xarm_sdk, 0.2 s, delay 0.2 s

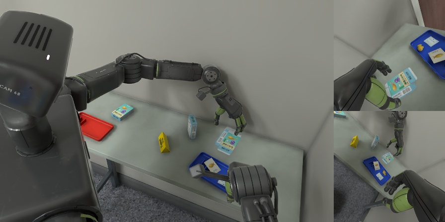R 424 -111 171, 0 -1 -100, 64 77 0, 14, tips 15 33 125, 24 61 126, 6 61 125, -10 40 66, -21 39 60. L 620 190 76, 1 0 -100, -55 83 -1, 70, tips 15 -4 125, 24 -89 125, 6 -89 125, -10 -40 66, -22 -39 59. Base. Camera 119 -391 773, 30 70 -65, 93 -38 1
right.set_servo_cartesian([423.6, -110.5, 171.5, -179.8, 0.4, 140.2])
right.set_gripper_position(120)
right.move_thumb(15.2, 32.6, 124.6)
right.move_index(23.5, 61.1, 125.7)
right.move_middle(6.0, 61.0, 125.2)
right.move_ring(-9.7, 40.0, 66.5)
right.move_little(-21.4, 38.9, 60.1)
left.set_servo_cartesian([619.7, 190.0, 75.5, -179.5, 0.4, -146.5])
left.set_gripper_position(622)
left.move_thumb(15.3, -4.1, 124.5)
left.move_index(23.7, -89.3, 125.4)
left.move_middle(6.4, -89.5, 125.3)
left.move_ring(-9.6, -40.2, 66.1)
left.move_little(-21.5, -38.7, 59.4)
base.move(0.0, 0.0, 0.0)

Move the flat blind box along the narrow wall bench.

right.set_servo_cartesian([423.7, -110.8, 171.3, -179.8, 0.4, 140.2])
right.set_gripper_position(121)
right.move_thumb(15.3, 32.6, 124.5)
right.move_middle(6.0, 61.2, 125.2)
right.move_ring(-9.7, 40.1, 65.7)
right.move_little(-21.3, 39.3, 59.5)
left.set_servo_cartesian([637.4, 176.6, 44.2, -179.1, 0.9, -146.4])
left.move_thumb(15.3, -4.2, 124.5)
left.move_index(23.6, -88.8, 125.2)
left.move_middle(6.4, -89.6, 125.3)
left.move_ring(-9.6, -40.2, 66.2)
left.move_little(-21.1, -39.2, 59.0)
base.move(0.0, -0.1, 0.0)
